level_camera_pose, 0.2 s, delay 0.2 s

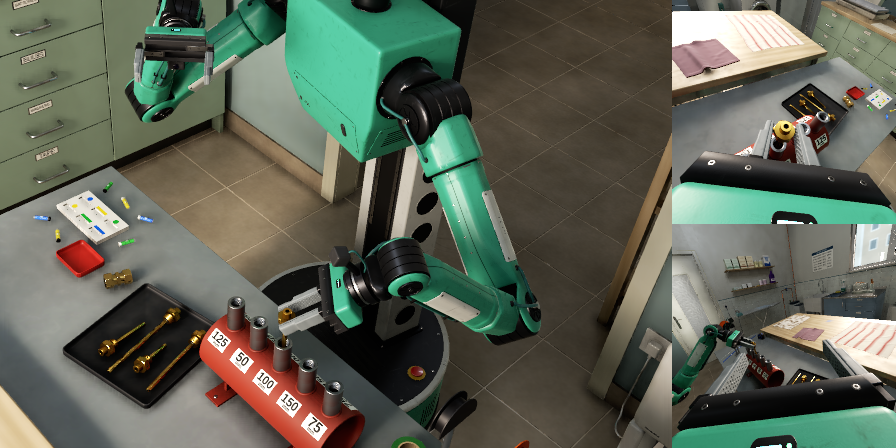R -210 909 1427, 7 7 -100, -100 1 -7, 110. L 22 1092 1025, -82 56 -7, -8 -1 100, 30. Camera 1326, 6 65 76, 100 -9 0
R447727607507507400400501493110 L505773506418556493492499600030

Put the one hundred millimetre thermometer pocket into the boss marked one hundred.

R448727607507507400400501493110 L505781506418556493492500600000
